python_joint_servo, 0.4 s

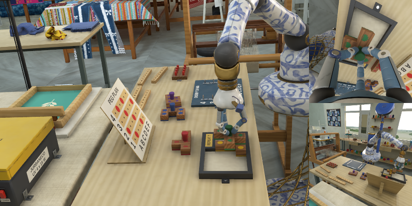R joints -23 47 33 77 -27 64 85, 465 381 119, 0 0 -100, 91 -42 0, 12, tips 0 -14 145, 11 6 145, -14 9 145. Torso joints 537. Base. Camera 771 1461 727, -7 -91 -40, -99 12 -10
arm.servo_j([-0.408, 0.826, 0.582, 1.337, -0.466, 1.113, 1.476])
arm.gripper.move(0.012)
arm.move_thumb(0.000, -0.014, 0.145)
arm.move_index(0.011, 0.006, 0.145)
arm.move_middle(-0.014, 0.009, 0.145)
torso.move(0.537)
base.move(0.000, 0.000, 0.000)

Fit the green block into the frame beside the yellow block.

arm.servo_j([-0.440, 0.882, 0.549, 1.328, -0.493, 1.079, 1.486])
arm.gripper.move(0.000)
arm.move_thumb(0.000, 0.004, 0.135)
arm.move_index(-0.011, -0.006, 0.129)
arm.move_middle(0.011, -0.007, 0.126)
